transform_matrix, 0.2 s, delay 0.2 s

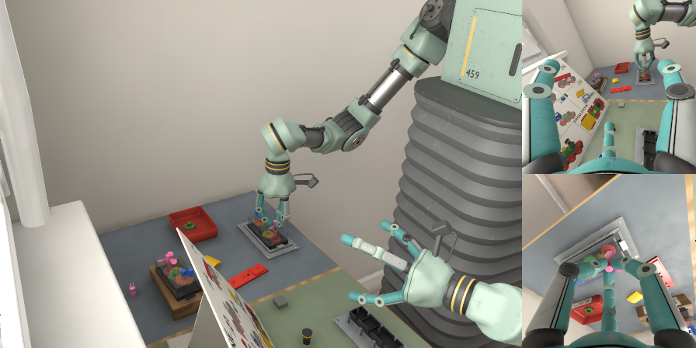R 486 -210 74, 1 0 -100, 79 61 1, 7, tips 0 -11 146, 10 6 146, -10 6 146. L 483 156 232, 44 -90 -7, -87 -44 23, 142, tips 0 82 147, 71 -41 147, -71 -41 147. Base. Camera 895 666 723, -34 -81 -47, -92 38 1
right matrix: -0.611 0.791 0.006 0.486 0.792 0.611 0.001 -0.210 -0.003 0.005 -1.000 0.074; gripper: 0.007; thumb: 0.000 -0.011 0.146; index: 0.010 0.006 0.146; middle: -0.010 0.006 0.146
left matrix: 0.234 -0.868 0.438 0.483 0.040 -0.441 -0.897 0.156 0.971 0.227 -0.069 0.232; gripper: 0.142; thumb: 0.000 0.082 0.147; index: 0.071 -0.041 0.147; middle: -0.071 -0.041 0.147
base: 0.000 0.000 0.000

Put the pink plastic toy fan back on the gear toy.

right matrix: -0.611 0.791 0.006 0.484 0.791 0.611 0.001 -0.210 -0.003 0.005 -1.000 0.061; gripper: 0.000; thumb: 0.000 0.000 0.140; index: -0.005 -0.003 0.136; middle: 0.005 -0.003 0.136
left matrix: 0.235 -0.868 0.438 0.483 0.040 -0.441 -0.896 0.156 0.971 0.228 -0.069 0.232
